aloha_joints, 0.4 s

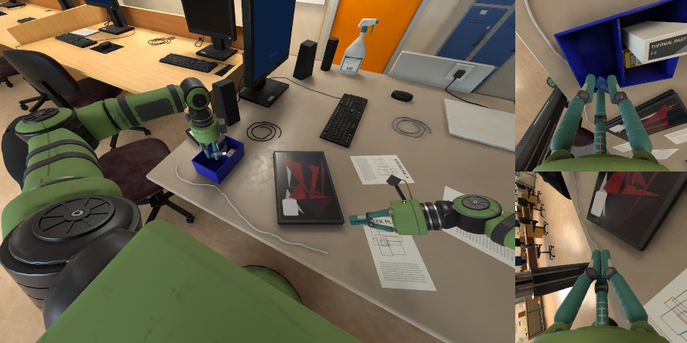R joints 94 54 -124 98 -24 51 -74, 405 -118 106, -23 79 -57, 91 -3 -41, 2. L joints 63 75 -67 108 83 -89 -48, 419 378 111, 0 0 -100, 98 19 0, 23. Torso joints 647. Camera 114 35 586, 52 28 -81, 47 -88 0
[1.106, 1.318, -1.177, 1.885, 1.446, -1.545, -0.837, 0.22, 1.639, 0.940, -2.169, 1.712, -0.421, 0.899, -1.298, 0.02, 0.647]

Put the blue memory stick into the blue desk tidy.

[1.090, 1.351, -1.180, 1.885, 1.446, -1.527, -0.971, 0.18, 1.639, 0.940, -2.169, 1.712, -0.421, 0.898, -1.297, 0.00, 0.647]
